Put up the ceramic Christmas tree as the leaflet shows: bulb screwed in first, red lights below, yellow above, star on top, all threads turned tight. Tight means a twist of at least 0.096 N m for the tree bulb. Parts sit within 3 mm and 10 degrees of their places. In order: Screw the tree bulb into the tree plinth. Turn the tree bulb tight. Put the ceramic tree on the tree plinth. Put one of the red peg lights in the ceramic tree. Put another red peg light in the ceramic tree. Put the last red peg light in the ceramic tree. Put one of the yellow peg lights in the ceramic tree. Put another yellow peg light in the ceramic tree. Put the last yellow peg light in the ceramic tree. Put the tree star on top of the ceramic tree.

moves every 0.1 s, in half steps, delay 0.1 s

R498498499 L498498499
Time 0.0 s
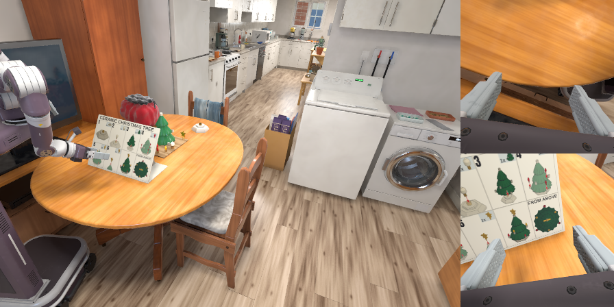C530 R361654494553551568582489444094e343558442 L237655595541591494485501401094e204550556

E490509
R497498500 L497500500 E465531
L497500500 E434557
E413576
E413576
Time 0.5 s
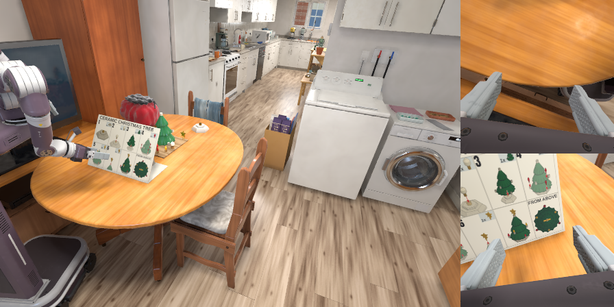C530 R360654494553551568582489444094e343558442 L237656595541591494485501401094e204550556

E436556
hold
hold
hold
hold
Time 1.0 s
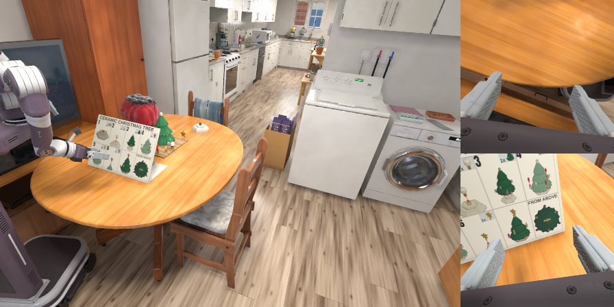C530 R360654494553551568582489444094e343558442 L237655595541591494485501401094e204550556

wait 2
L500474502502500499500
L503450505505502497500
L505432503507502496500
L504430501509502496500
L502440500507502496500
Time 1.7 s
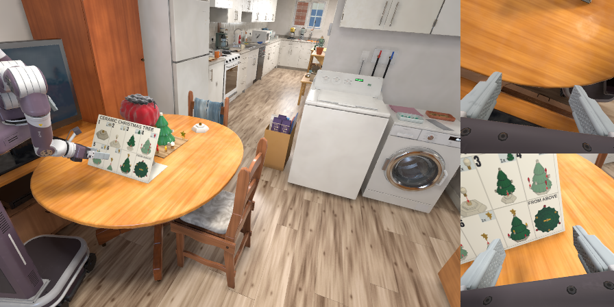C530 R360654494553551568582489444094e343558442 L238647595543590497484504401094e204544552

L502456499505502497500
L500478500
hold
L498500501
hold
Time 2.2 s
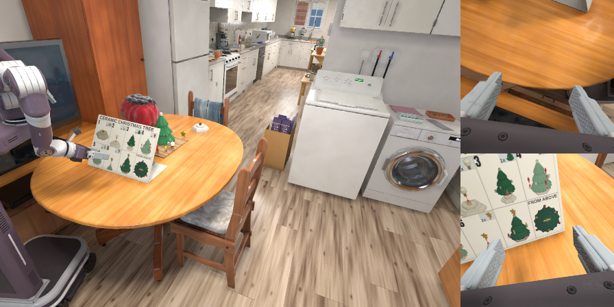C530 R360654494553551568582489444094e343558442 L238637595544590501483509402094e203538548

hold
hold
L496498499
hold
L496498499
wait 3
B497497500
B492493499
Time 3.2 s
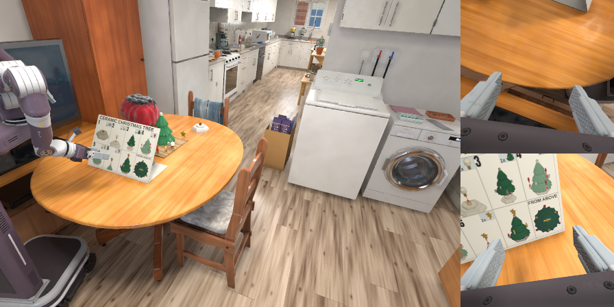C530 R360654494553551568582489444094e343558442 L238637595545590500483509402094e203537548

B485487498
B479482497
B473477496
B468473496
B463468495
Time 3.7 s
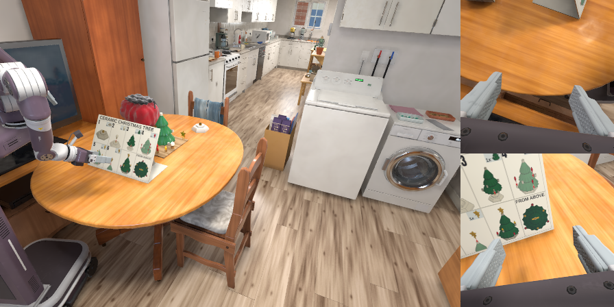C530 R368653484554551567581489443094e350558432 L246637586545589500482509402094e211537539

B458464494
B454461494
B451459494
B448456493
B446454492
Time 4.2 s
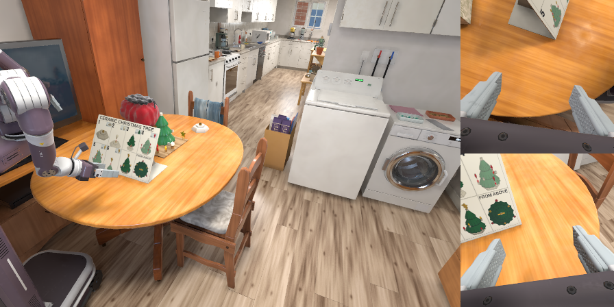C530 R386654458555551566580489441094e368558407 L267637563545590499480509402094e231537516

B445453493
B444452493
B445453493
B446454492
B447455493
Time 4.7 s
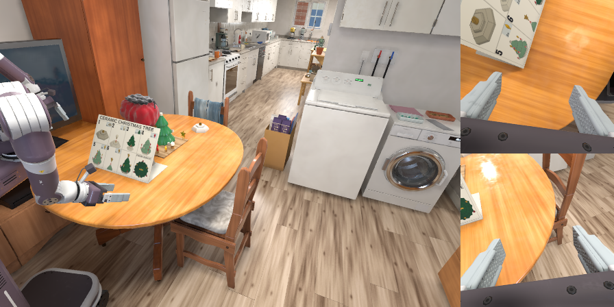C530 R410654424557551565579489439094e389558373 L293637532544590498478509403094e255537486

B450457493
B453460494
B457463494
B461466495
B466471495
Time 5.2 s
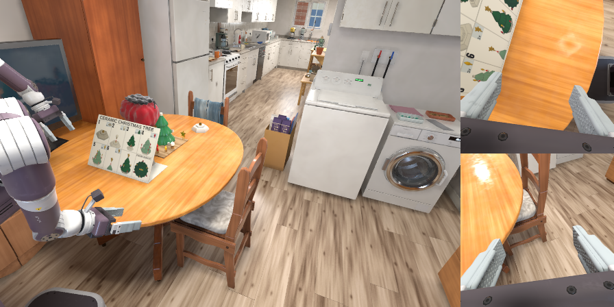C530 R428654395558551563577489438094e408558343 L314637506544590497476509403094e277537459

B471475496
B477480497
B483485498
B489491498
B495496499
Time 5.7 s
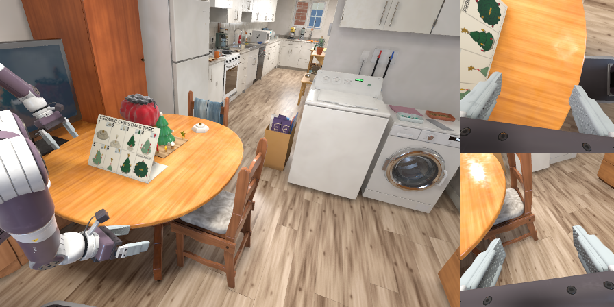C530 R440654375559551562576489436094e418558325 L328637487544590496474509404094e288537444

B499498500
B500496502
B500493503
B500489503
B500485504
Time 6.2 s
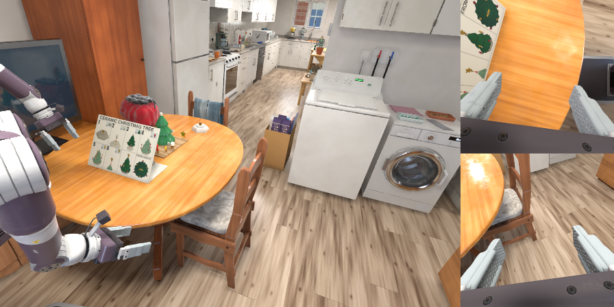C530 R442653375559551562576489437094e421558324 L329637487545589496474509404094e291537442

B500482506
B500479507
B500475507
B500472508
B500469510
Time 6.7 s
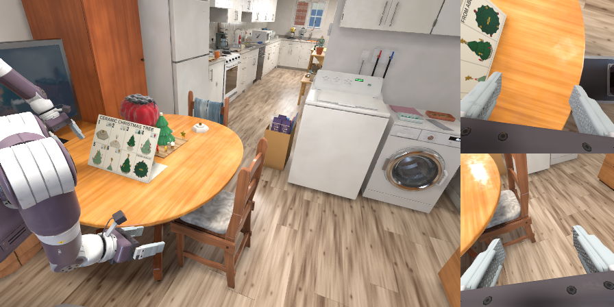C530 R452653376558551564578489438094e432558325 L337637485545589497476509403094e299537440

B499466511
B499463511
B500460512
B500457513
B500455514
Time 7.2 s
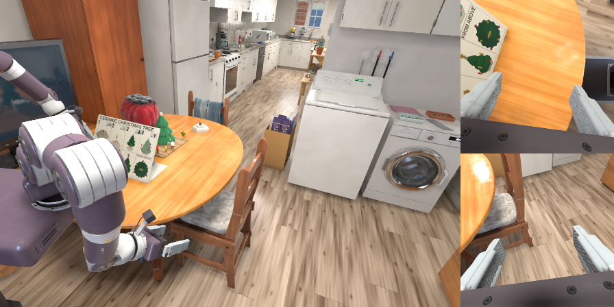C530 R470653378555551566580489441094e452558327 L351637483545589499480509402094e315537437

B500452515
B500448516
B500446516
B500444517
B500442518
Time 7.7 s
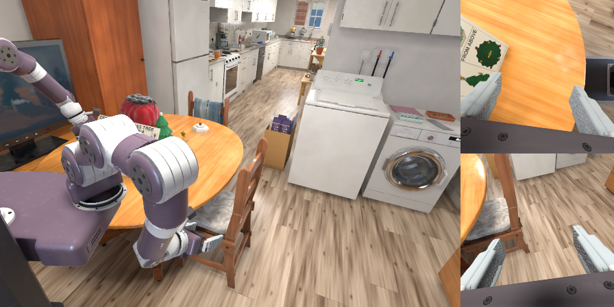C530 R495653384552551569583489446094e479558332 L370637482545589501486509401094e336537434

B500440518
B500438518
B500436519
B500434520
B500432521
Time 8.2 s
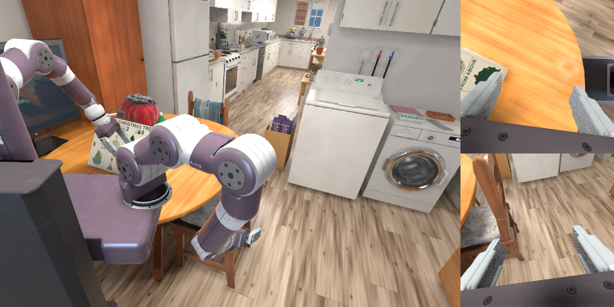C530 R525653392547551572587489452094e513558339 L394637482544589504492509401094e364537431

B500431521
B501430522
B501429522
B500428522
B500427522
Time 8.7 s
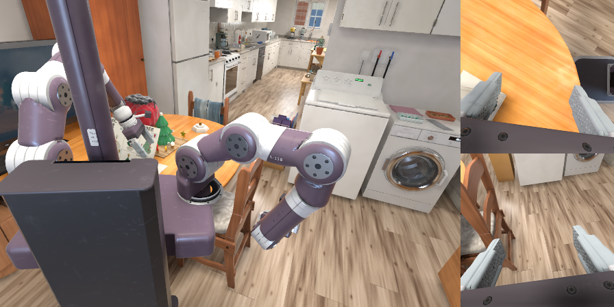C530 R559654404541551576590489459094e552558351 L422637483544590508500509400094e395537431

B500427522
B500426523
B501425523
B501425523
B500426522
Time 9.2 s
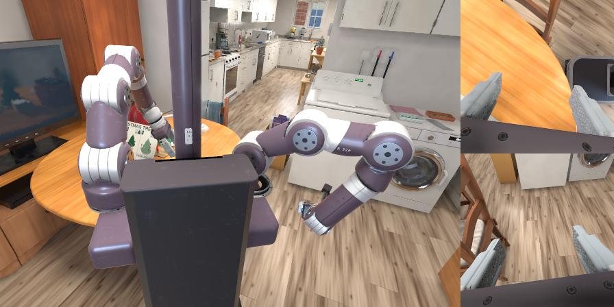C530 R594653420534551579593489466094e591558366 L450637487543589512509509401094e429537433

B500426523
B501425523
B501425523
B500427522
B500428522
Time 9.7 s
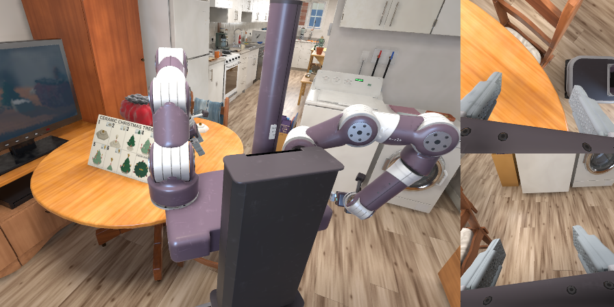C530 R628654439528551582596489474094e630558385 L479637494542590515517509402094e462537438

B500428522
B500429522
B500430521
B500432520
B500433520
